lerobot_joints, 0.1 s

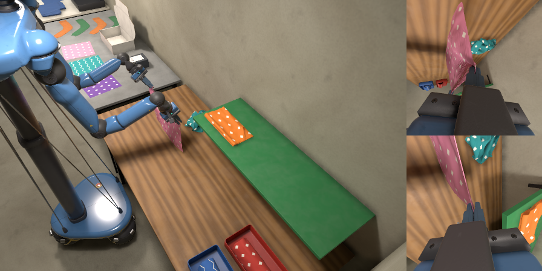R joints 11 11 105 6 -88 -100, 587 -295 271, 48 1 -88, 88 0 48, 6. L joints -4 9 103 28 -78 106, 585 76 276, 47 -50 -72, 88 27 39, 2. Torso joints 845. Base. Camera 82 -1344 1348, 38 59 -72, 85 -52 2
{"right_j1.pos": 11.4, "right_j2.pos": 11.0, "right_j3.pos": 105.2, "right_j4.pos": 5.9, "right_j5.pos": -88.1, "right_j6.pos": -100.2, "right_grip.pos": 6, "left_j1.pos": -4.1, "left_j2.pos": 8.6, "left_j3.pos": 102.9, "left_j4.pos": 28.5, "left_j5.pos": -78.1, "left_j6.pos": 105.6, "left_grip.pos": 2, "t1.pos": 844.8, "forward.pos": 0.0, "left.pos": 0.0, "turn_left.pos": 0.0}

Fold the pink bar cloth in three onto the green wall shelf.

{"right_j1.pos": 11.1, "right_j2.pos": 10.1, "right_j3.pos": 102.3, "right_j4.pos": 5.1, "right_j5.pos": -85.5, "right_j6.pos": -100.5, "right_grip.pos": 0, "left_j1.pos": -3.7, "left_j2.pos": 7.8, "left_j3.pos": 99.5, "left_j4.pos": 29.4, "left_j5.pos": -75.1, "left_j6.pos": 103.1, "left_grip.pos": 0, "t1.pos": 844.9, "forward.pos": 0.0, "left.pos": 0.0, "turn_left.pos": 0.0}
